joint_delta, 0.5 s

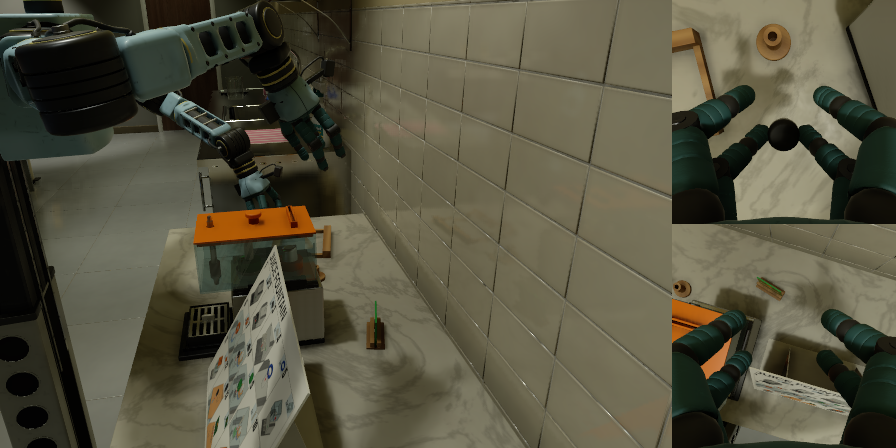R joints 89 79 -80 128 -103 75 -49, 470 -269 1211, 46 8 -88, 17 -98 0, 55, tips 19 -36 131, 19 35 131, -19 36 131, -19 -35 131. L joints 45 52 -80 108 -138 54 -55, 456 154 930, 35 -21 -91, -51 -86 0, 42, tips 18 29 131, 19 -29 131, -19 -19 133, -19 19 133. Torso joints 873. Base. Camera 229 -1084 1423, 29 88 -38, 95 -32 -1

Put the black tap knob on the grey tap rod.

R500497500498499500501499t500500500i500500500m500500500r500500500 L500500500498502499498499t500500500i500500500m500514496r500486496 B483377671
